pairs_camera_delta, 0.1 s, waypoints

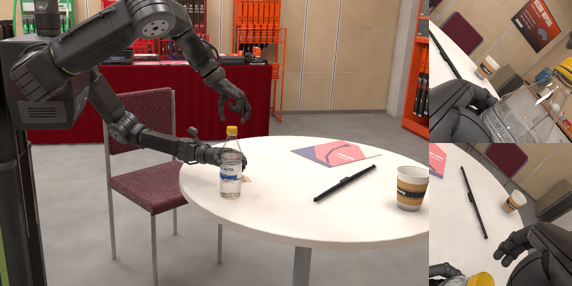R 53 -71 1237, -2 95 30, 100 4 -8, 43, tips 13 11 105, 20 67 105, 5 67 105, -8 34 56, -18 33 50. L 51 55 1274, 25 30 -92, -97 7 -25, 57, tips 13 -3 104, 18 -72 106, 3 -73 105, -11 -73 102, -23 -73 92. Camera 552, 1 -95 -31

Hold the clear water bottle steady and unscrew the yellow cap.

R: position x=+0 y=+6 z=+2 rotation rx=+0.1 ry=-0.1 rz=-0.1 thumb thumb_x=+0 thumb_y=+0 thumb_z=+0 middle middle_x=+0 middle_y=+0 middle_z=+0 ring ring_x=+0 ring_y=+0 ring_z=+0 little little_x=+1 little_y=+0 little_z=+0 | L: position x=+0 y=+0 z=+0 rotation rx=+0.2 ry=-0.1 rz=+0.4 grip=-16 thumb thumb_x=+2 thumb_y=-34 thumb_z=-5 index index_x=+0 index_y=+13 index_z=-1 middle middle_x=+0 middle_y=+4 middle_z=-1 ring ring_x=+0 ring_y=+2 ring_z=+0 little little_x=-1 little_y=-2 little_z=-1
